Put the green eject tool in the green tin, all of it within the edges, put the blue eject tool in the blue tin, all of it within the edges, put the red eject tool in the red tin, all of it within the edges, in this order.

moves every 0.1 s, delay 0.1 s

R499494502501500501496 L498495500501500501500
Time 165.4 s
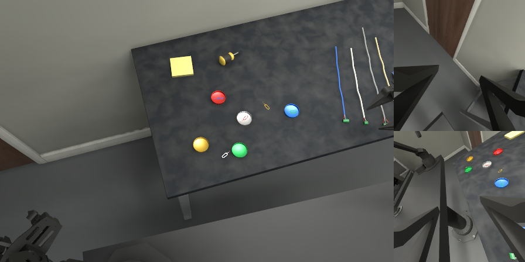C567 R619706347418552475483520596064 L400687274445564553563491577066

R496495504502500500500
R491497507503500499493
R483499512504501497500
R476502516505501496490
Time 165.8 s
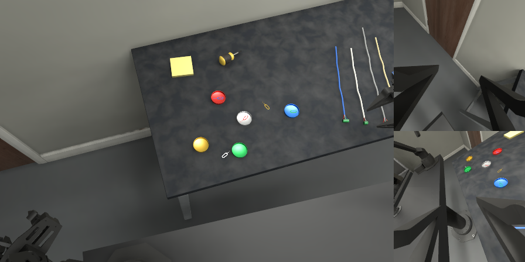C567 R617707349420554476484519597045 L401687274445564553564491577066

R470504520506501494500
R465507524507502492486
R459511528508502490500
R454515531509503489487
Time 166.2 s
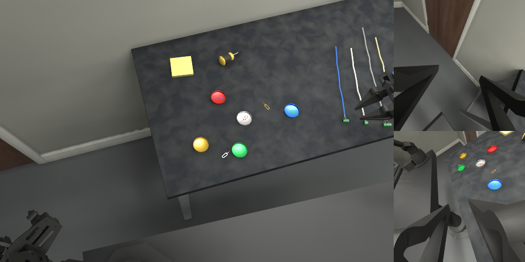C567 R607711355425564481488515598019 L401687274445564553564491577066

R450519532510503488500
R449521532510503488500
R449524530511502488500
R451527530511502488500
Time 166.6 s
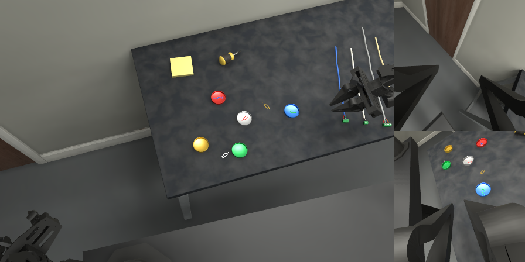C567 R594719363434574488493510599018 L401687274445564553564491577066

R456528527510502489500
R463527523509502490497
R472522518508501492497
R479516514507501495500
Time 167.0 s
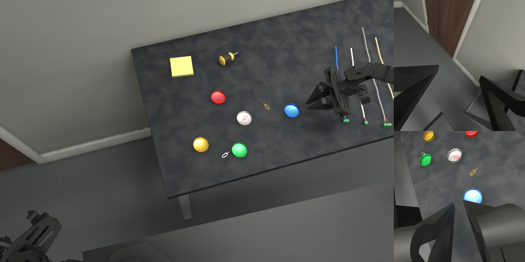C567 R583731369445583495496503600015 L401687274445564553564491577066

R485509510506500497500
R489503507
R491498505503500500500
hold
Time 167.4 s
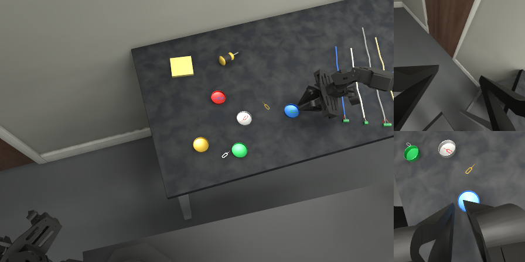C567 R581736371449586498496500600015 L401687274445564553564491577066

hold
hold
R494491504
R493493507
R492498510503500501500
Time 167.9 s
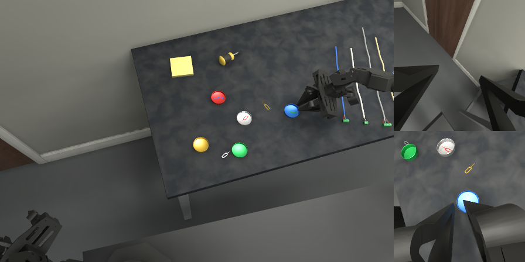C567 R580737372449586498496500600015 L401687274445564553564491577066

R491504513503501500500
R490510514503501499500
R490511512503502500500
R491510510503501500500
